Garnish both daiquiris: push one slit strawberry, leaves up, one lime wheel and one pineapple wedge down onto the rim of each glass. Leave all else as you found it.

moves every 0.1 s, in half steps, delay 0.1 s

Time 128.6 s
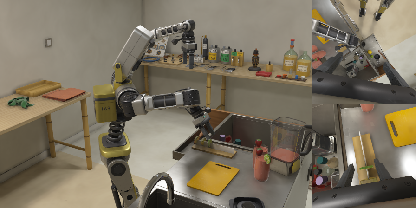C520 R570717701549582470447501415054e536642652 L539623734500600500478500598110e481593768

R498538498
R500546500
R500540500
R500528500
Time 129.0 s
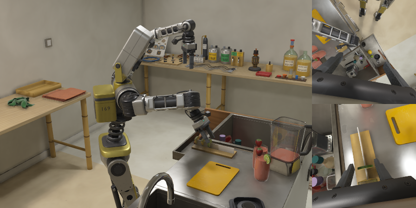C520 R570725701549582469447500415054e537647654 L539623734500600500478500598110e481593768

R500514500
R500504500
hold
R500500500500500500497
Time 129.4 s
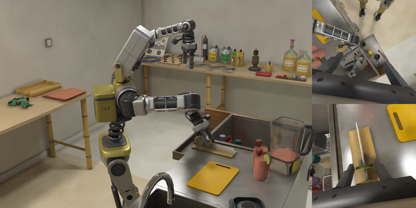C520 R570727701549582469447500415054e537648655 L539623734500600500478500598110e481593768

R500500500500500500496
hold
R500500500500500500497
hold
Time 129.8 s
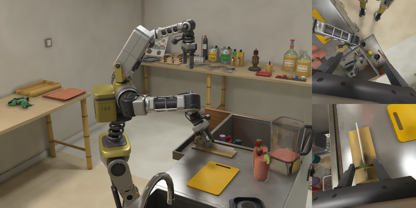C520 R570727701549582469447500415047e537648655 L539623734500600500478500598110e481593768

R500500500500500500497
hold
hold
R500494500500500500497
R500482500
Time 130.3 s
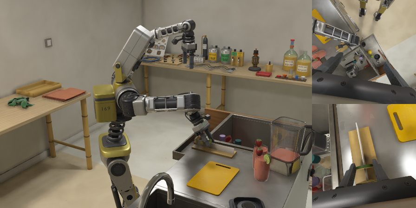C520 R570727701549582469447500415044e537648654 L539623734500600500478500598110e481593768

R502460498500498500500
R505438495500494500500
R519428482500486502500e484454461
R539428461500478502500
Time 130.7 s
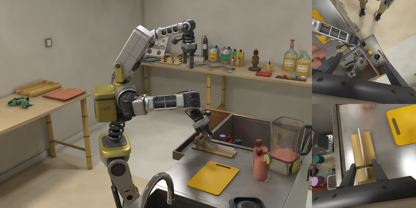C520 R570717700550582471450500413043e535641649 L539623734500600500478500598110e481593768

R556436443500470500500
R564446434500466500500
R569456428500464500500
R571462428500462500500
